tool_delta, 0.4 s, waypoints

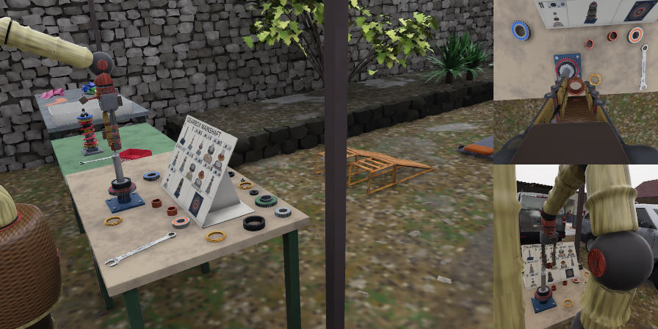R -511 406 1427, 0 100 -1, 47 -1 -88, 35. Base. Camera 670, -3 35 94, 100 7 0

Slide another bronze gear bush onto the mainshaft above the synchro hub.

R501464498501500500465
